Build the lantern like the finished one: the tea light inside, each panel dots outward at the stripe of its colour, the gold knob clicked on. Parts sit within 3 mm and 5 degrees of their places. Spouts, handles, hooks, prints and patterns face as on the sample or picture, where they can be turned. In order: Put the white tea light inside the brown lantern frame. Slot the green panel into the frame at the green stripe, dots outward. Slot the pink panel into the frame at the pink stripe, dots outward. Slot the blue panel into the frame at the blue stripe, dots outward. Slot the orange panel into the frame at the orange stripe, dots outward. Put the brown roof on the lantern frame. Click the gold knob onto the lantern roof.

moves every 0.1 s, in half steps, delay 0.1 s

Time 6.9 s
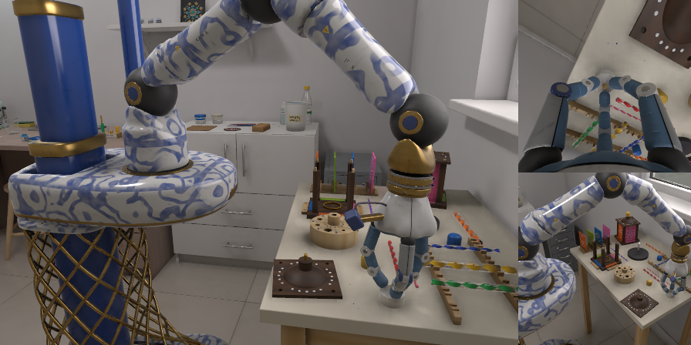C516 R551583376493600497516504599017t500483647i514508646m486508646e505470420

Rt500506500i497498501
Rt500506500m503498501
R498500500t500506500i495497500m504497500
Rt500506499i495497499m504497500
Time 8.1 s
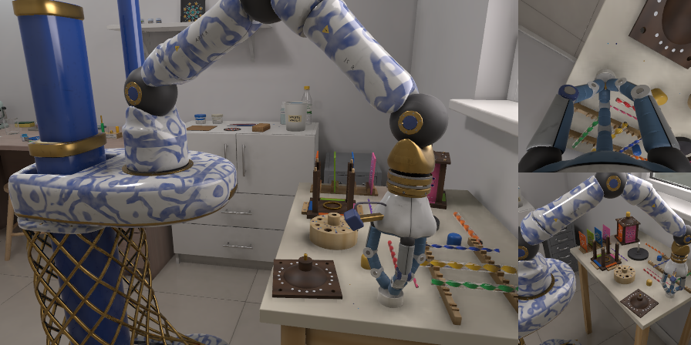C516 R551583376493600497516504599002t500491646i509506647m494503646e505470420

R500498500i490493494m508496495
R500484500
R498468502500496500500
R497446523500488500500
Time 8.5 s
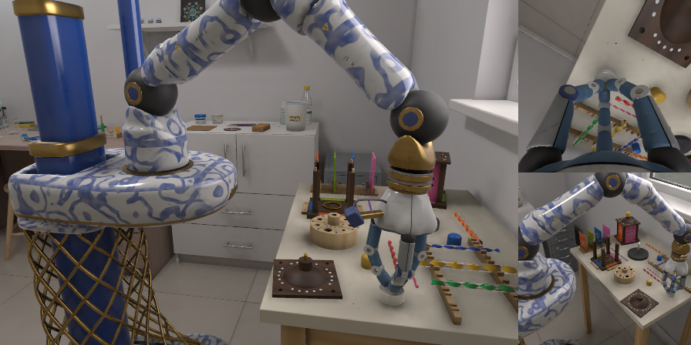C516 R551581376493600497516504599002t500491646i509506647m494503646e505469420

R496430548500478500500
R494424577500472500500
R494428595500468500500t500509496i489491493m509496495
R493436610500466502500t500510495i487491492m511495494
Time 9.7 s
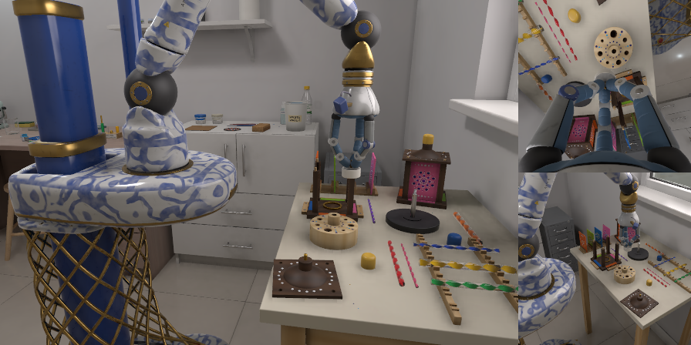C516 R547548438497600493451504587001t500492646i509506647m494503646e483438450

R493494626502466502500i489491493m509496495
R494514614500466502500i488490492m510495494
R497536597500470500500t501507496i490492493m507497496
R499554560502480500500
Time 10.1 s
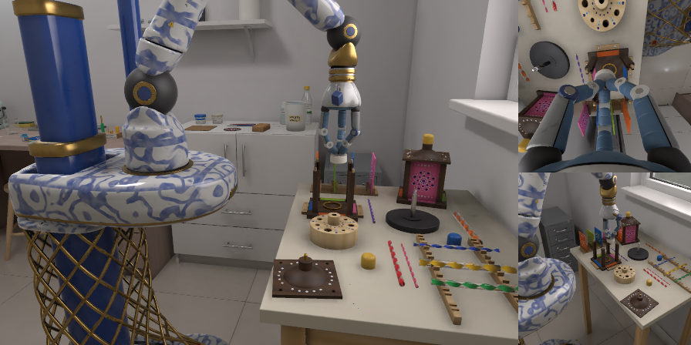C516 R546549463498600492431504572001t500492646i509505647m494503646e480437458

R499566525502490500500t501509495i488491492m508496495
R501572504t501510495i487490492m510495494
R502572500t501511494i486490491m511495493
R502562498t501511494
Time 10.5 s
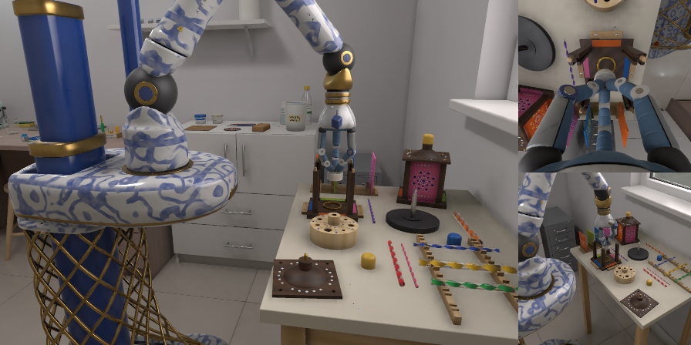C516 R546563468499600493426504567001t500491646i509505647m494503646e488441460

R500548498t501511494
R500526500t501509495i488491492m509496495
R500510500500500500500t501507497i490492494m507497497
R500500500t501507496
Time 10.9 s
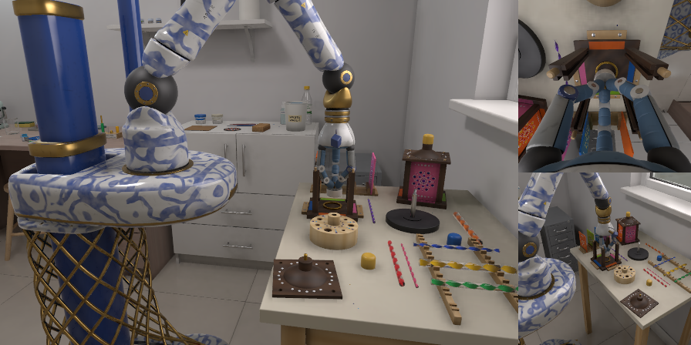C516 R546571468499600493426504567001t500491646i509505647m494503646e494446461

Rt501508496m507497496
Rt501508496
hold
R500500500
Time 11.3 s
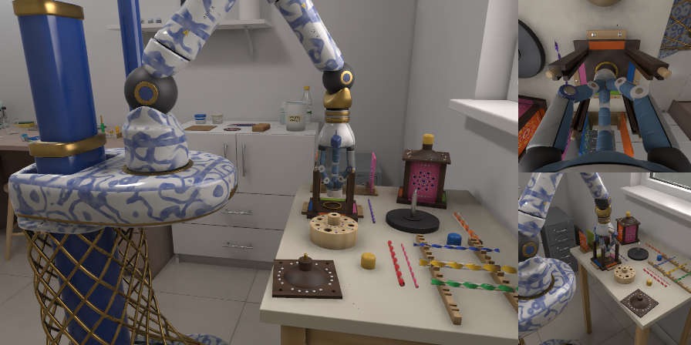C516 R546571468499600493426504567002t500491646i509505647m494503646e494446461

R498506500
R496510501
R496510501
R496510501t501508496i489491493
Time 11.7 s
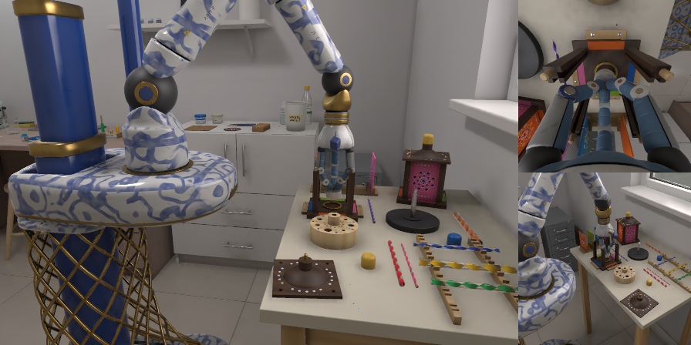C516 R545573468499600493426504567002t500491646i509505647m494503646e495446461

R496510499
R498512498
R500512500
R500512500
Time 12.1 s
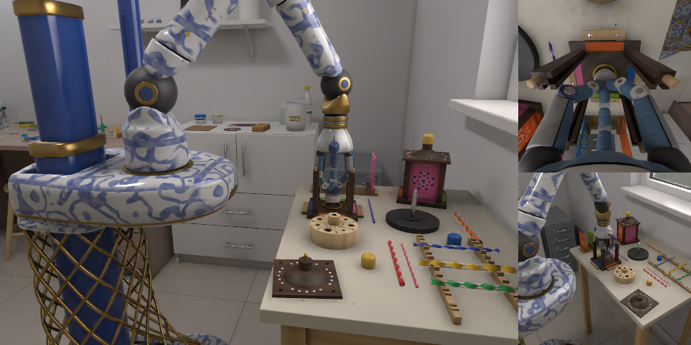C516 R545575468499600493426504567001t500491646i509505647m494503646e496447461

R500510500
R500510500
R500512500
R500512500t501508496m506498496
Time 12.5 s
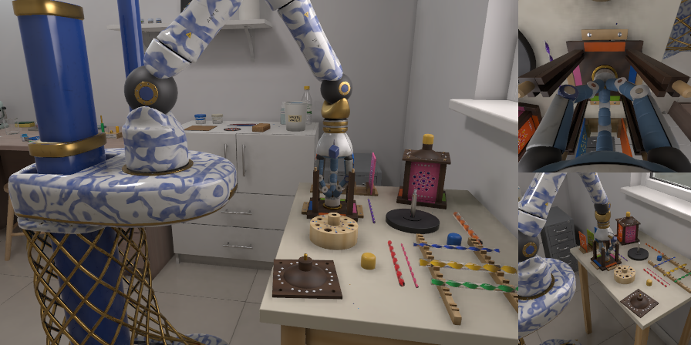C516 R545577468499600493426504567001t500491646i509505647m494503646e497449462

R500510500e504506509
hold
hold
hold
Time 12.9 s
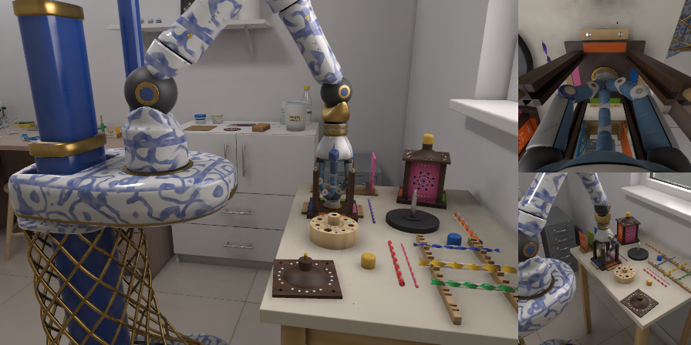C516 R545579469499600493426504567002t500491646i509505647m494504646e498450463

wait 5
Rt501504498i493495496m503499499
R500502498t500501500i499500500m501500500
Rt500499500i501500500m499500500
R500502500t500498500i502501500m499501500
Rt500498500i502501500m498501500
Rt500497500i503501500m497502500
Rt500497499i503502500
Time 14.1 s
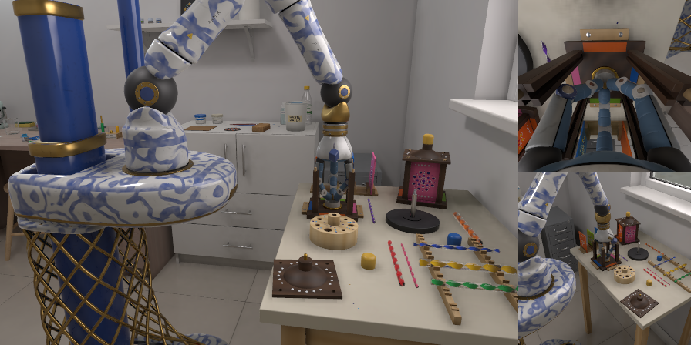C516 R545579468499600493426504567006t500489647i510506646m492504646e498450463

Rt500497500i504502501m497502500
R500498500t500498500i503502501
R500484500t500499500i503502501
R500468498t500501500i502501500
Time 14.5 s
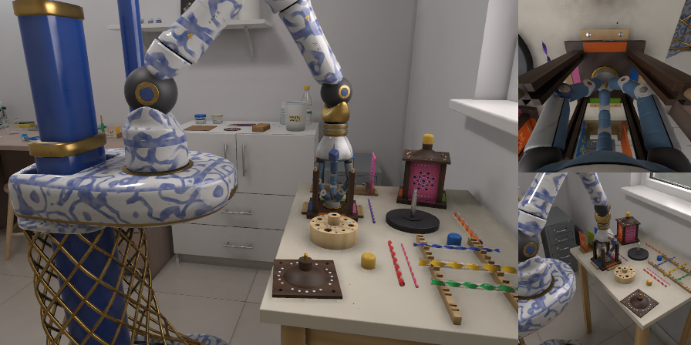C516 R545579468499600493426504567012t500486646i513508647m490506646e498450463

R498450498t500501500i499499500
R498440500t500500501m499501500
R498434500t500499500m499501501
R500432502500498500500t500496500i501501500m496502501
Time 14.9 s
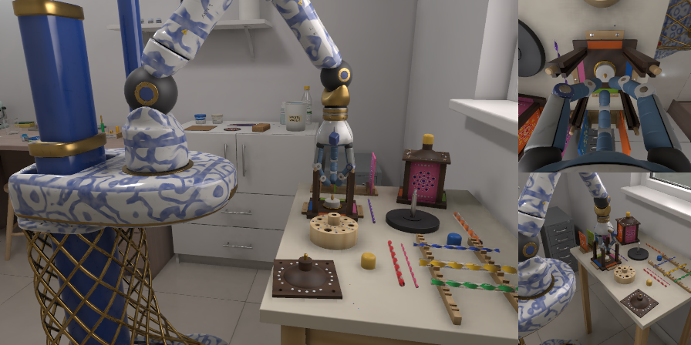C516 R545568468499600493426504567013t500486647i513508647m488507646e492445462

R503432514502490500500t500495500i503502500m495503501
R505432534502478502500m496502500
R509440561502468502500
R515450589504462501500
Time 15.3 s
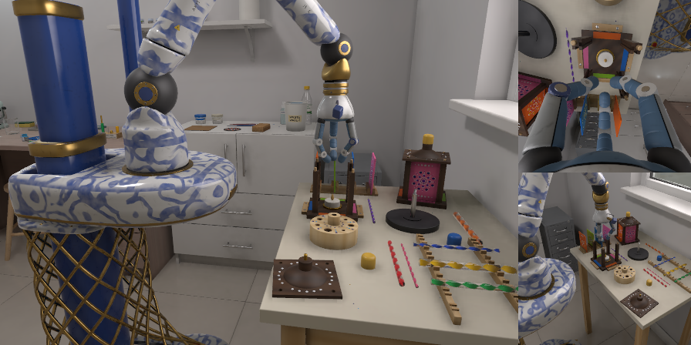C516 R545555472500600494421503561020t500481647i515509647m484509647e484439460

R519466604506460501500
R519482606506460501500
R517502597504464501500
R513518577504470501500
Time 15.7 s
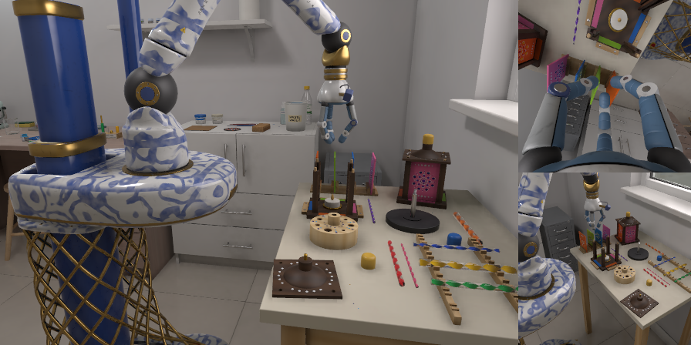C516 R549548492500600497407501537022t500481647i516509647m484509646e486441464

R508528547504480499500
R503528524504486499500
R502516508
hold
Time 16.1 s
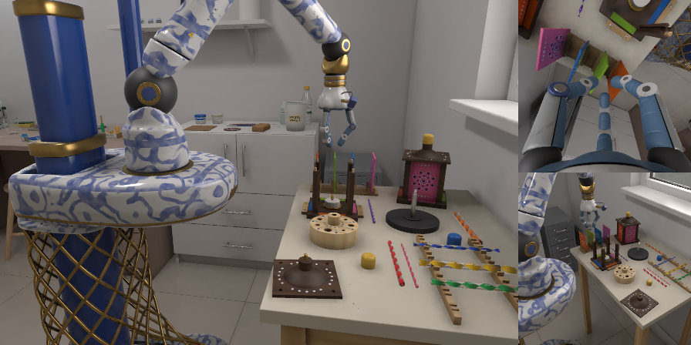C516 R551553504500600500402500521022t500481647i516509647m484509647e491445468

hold
hold
R503510512499502496500
R507524521499502494500
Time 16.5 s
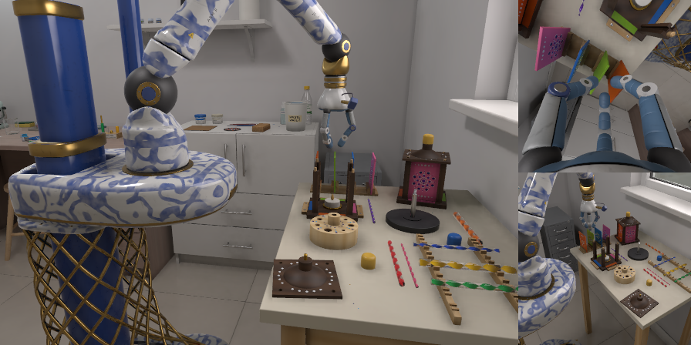C516 R551553504500600500402500520022t500481647i516509647m484509647e492445468

R506538519497502497500
R504542509t500503500i497498500m502499500
R500536502t500506500i495497500m504498500
R500524500
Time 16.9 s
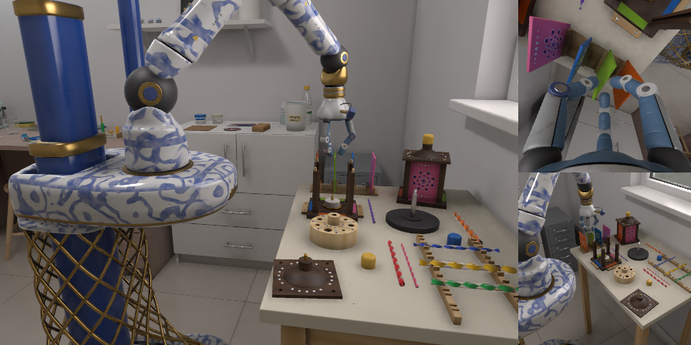C516 R552560507502600499402502521021t500481647i516509647m484509646e495449471

R500512500t500506500i495497500m504498500
Rt500505500i495497500m504497500
Rt500505500i495497500m504497500
Rt500500499i499499499m505497500
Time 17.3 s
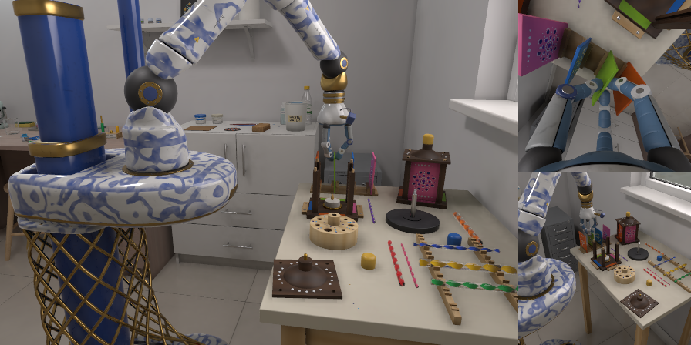C516 R552564507502600499402503521008t500489647i510506648m489507647e497450472

Rt500500499m505497500
Rm506496499
Rt500502499i498498499m502498498
Rt500510495i488493493m511493492
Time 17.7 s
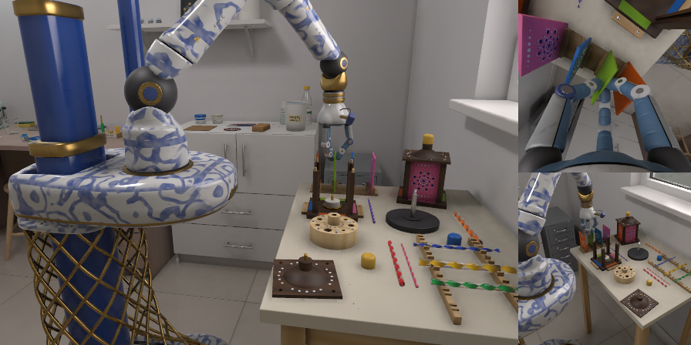C516 R552564507502600499402503521006t500487647i509506647m493505648e496450472

R500496500t500518490i479488486m519488485
R500484500t500523486i475485480m524485480e491492504
R500468500500502500500t500521487i477486482
R498452498500512500500i478486482
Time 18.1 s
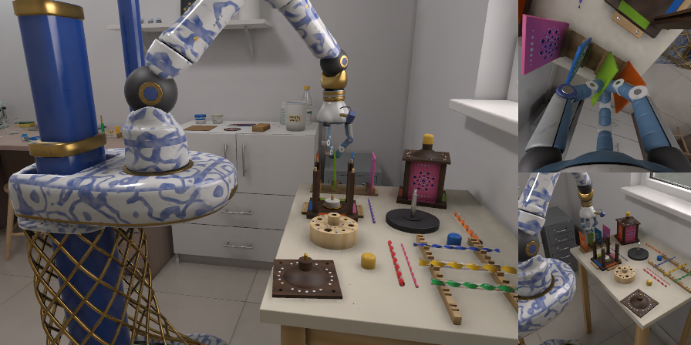C516 R552562507502600499402503521000t500490646i505504645m494504645e496449472

R496444493500528500500i477486482m522485482
R494438483502550502500t500520488i477486481
R494434471502568502500
R491436459500576502500
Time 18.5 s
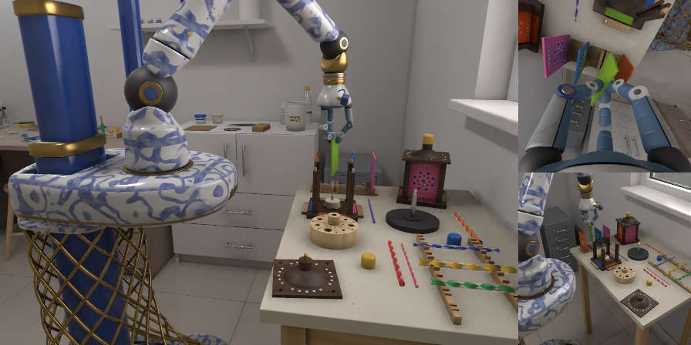C516 R552550505502600499411502546000t500490646i505504645m494504646e490444471

R489440451500580502500
R490444447503580503500
R492446442503580503500
R491452439502578502500
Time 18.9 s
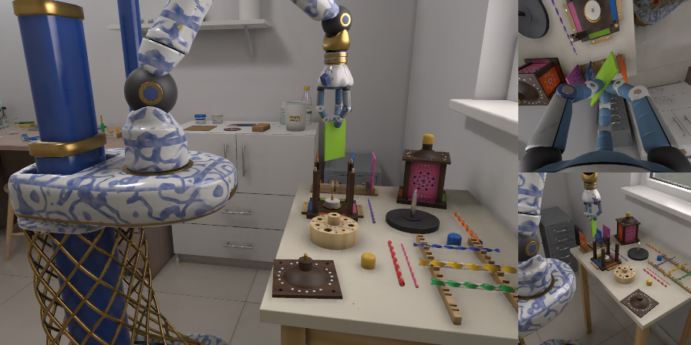C516 R550537494500600499452501587000t500490646i505504645m494504646e481438468

R488460435500578502500
R488476437500570502500
R492492446502560502500
R495506466500544502500
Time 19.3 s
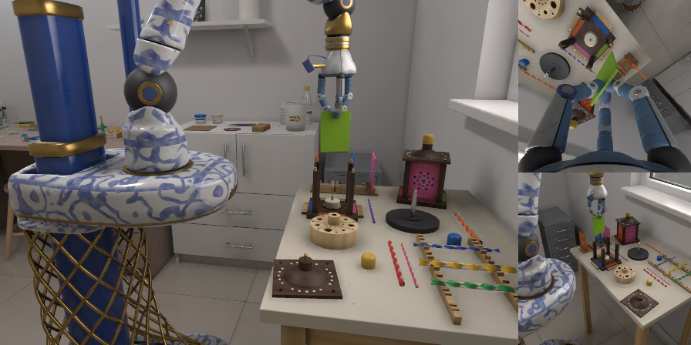C516 R548530482500600500503500600000t500490646i505504645m494504646e475435464

R499514484500530502500
R501512496
R500506498500504500500
hold
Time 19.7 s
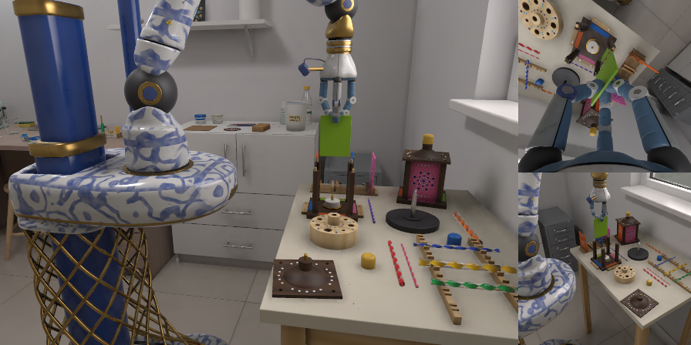C516 R547532478499600501522500598000t500490646i505504645m494504646e474434463

hold
hold
R502504502498498500500
R502508502
R503510503498496500500
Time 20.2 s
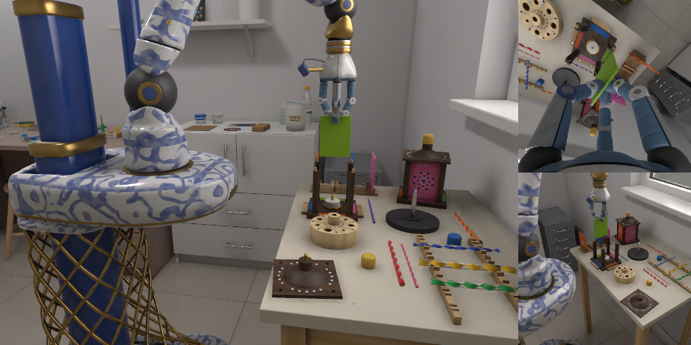C516 R547533478499600500521500598000t500490646i505504645m494504646e475435463

R500510502t500521487m521485483
R500510502498498500500
R500512500
R500510500
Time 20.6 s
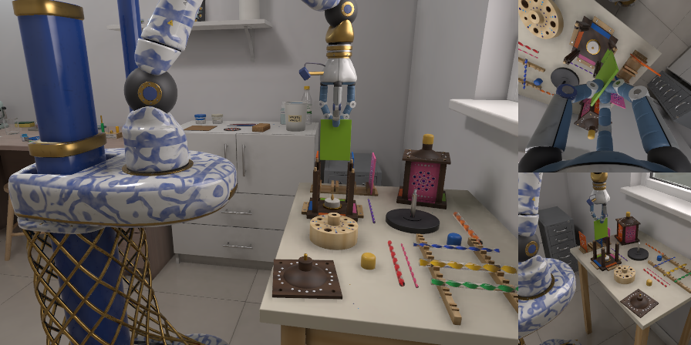C516 R547535479498600499519501598000t500490646i505504645m494504646e476435464

R500510500
R500508500
R500506500
hold
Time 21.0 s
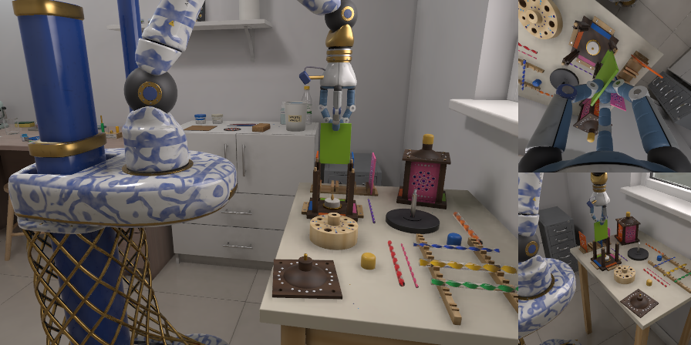C516 R547537479498600499519502598000t500490646i505504645m494504646e477436464

hold
R500500500
hold
R500502500
R500516500i477485481m520485484
R500534500
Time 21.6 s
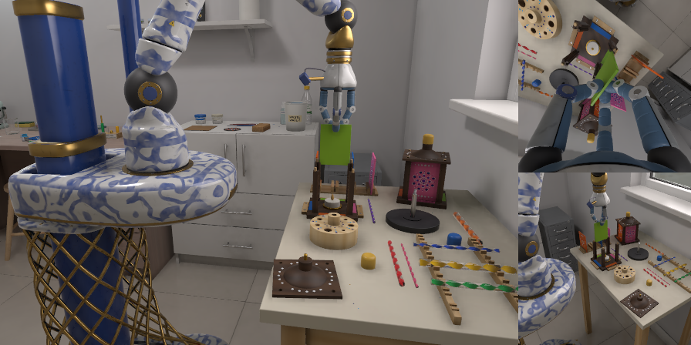C516 R547538479498600499519502598000t500490646i505504645m494504646e477436464

R500552500e523514511
R502566500e532518514
R502572500e536522513
R500570500500502500500
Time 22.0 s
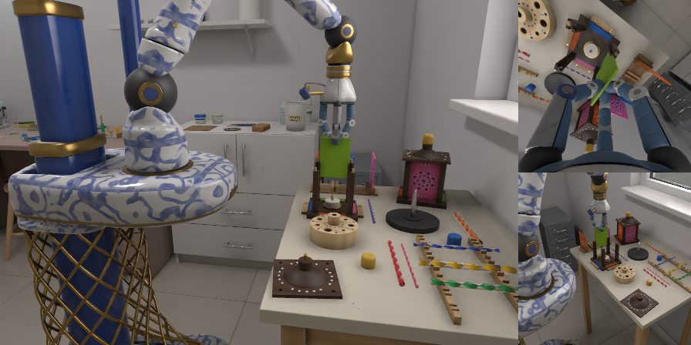C516 R547546479498600499519502598000t500490646i505504645m494504646e482438466

R500554500
R500536500
R500524500
R500518500i477485480m520486485
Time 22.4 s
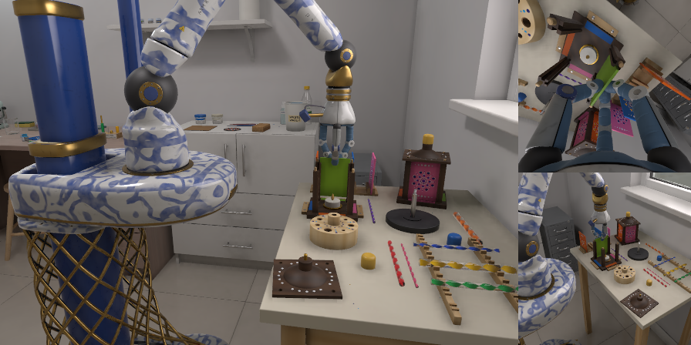C516 R548560479498600498520502598000t500490646i505504645m494504646e488442468

R500510500
hold
hold
R500502500t500512494i486491490m511492493
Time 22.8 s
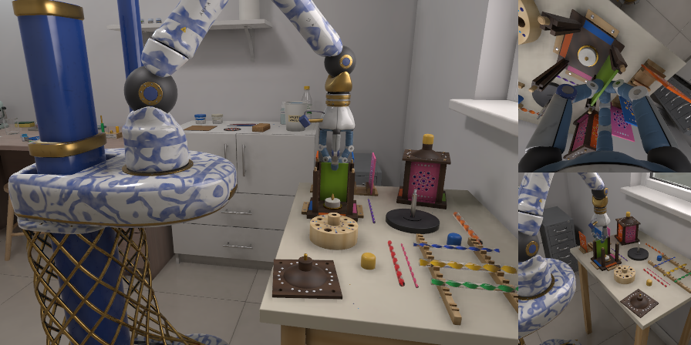C516 R547562479498600498520502598000t500490646i505504645m494504646e489443468

Rt500501499i498499499m501499499
Rt500499500i501500500m499500500
Rt500499500i501501500m499501500
Rt500499500i502501500m498501500
Rt500498500
Rt500493500i507503500m493503500
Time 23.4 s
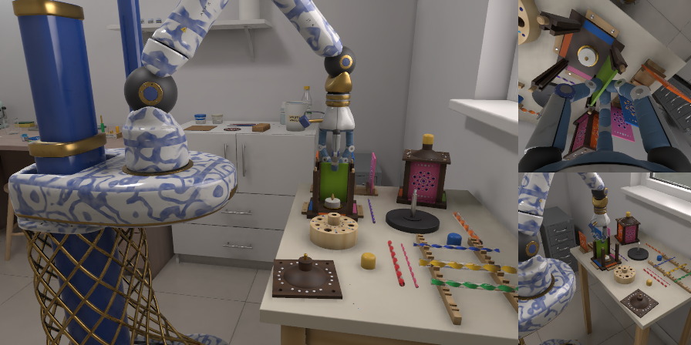C516 R547563479498600498520502598006t500487647i507506646m492506646e489443468

Rt500493499i508503500m493503500
Rt500496500i507503501
Rt500500501
R500488500t500500501i503501501m498501501
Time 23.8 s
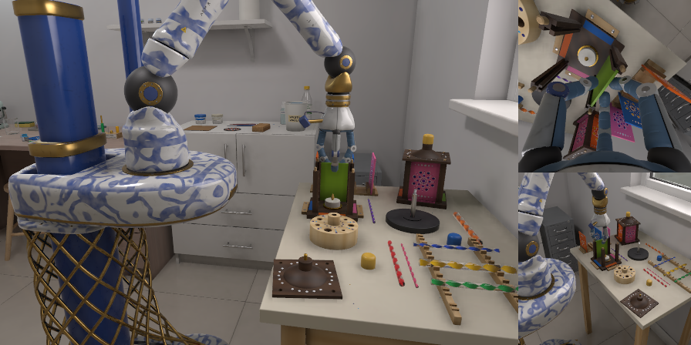C516 R547563479498600498520502598019t500481646i514509646m486508646e489443468

R500470500500498500500
R507452505502478500500m499501500
R519444514502450500500
R537450527502430500500
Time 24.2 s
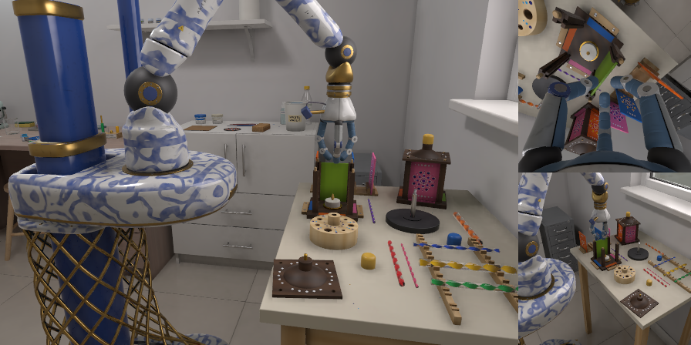C516 R549556479498600499509501600022t500481647i516509647m484509647e487442467

R554458539502420500500
R566468547502414500500
R570478550504412501500
R571490552504412501500
